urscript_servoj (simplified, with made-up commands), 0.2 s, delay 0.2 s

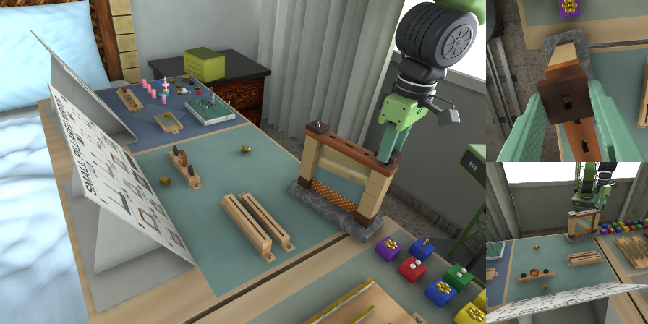R joints -16 19 125 0 35 67, 614 159 219, 0 0 -100, 78 63 0, 40. Torso joints 573. Base. Camera 957 686 585, -6 -80 -59, -100 4 4
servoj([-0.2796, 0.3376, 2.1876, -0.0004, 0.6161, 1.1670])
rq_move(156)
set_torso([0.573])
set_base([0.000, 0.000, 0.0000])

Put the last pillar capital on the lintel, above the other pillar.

servoj([-0.2814, 0.3585, 2.2028, -0.0004, 0.5800, 1.1688])
rq_move(178)
set_base([0.000, 0.000, -0.0001])
